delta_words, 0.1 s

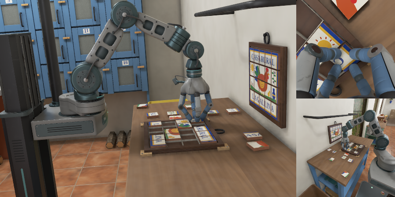R 163 367 1230, 0 100 0, 100 0 2, 30, tips 0 -25 157, 23 0 157, 0 24 158, -25 0 157. Base. Camera 1224, -2 22 97, 100 8 0

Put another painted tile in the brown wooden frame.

R up 2 tipaway 0 open 10t500493500i508500500m500508500r494500500 B500500500
